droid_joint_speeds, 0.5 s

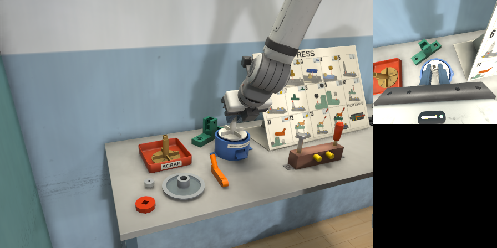R joints -18 28 135 -101 37 -25, 523 14 109, 52 -45 -73, -66 -75 0, 15. Torso joints 336. Camera 229 680 408, 51 -76 -40, -83 -56 0

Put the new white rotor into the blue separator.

[0.00, 0.06, 0.00, -0.08, 0.01, 0.10, 0.91, 0.000]
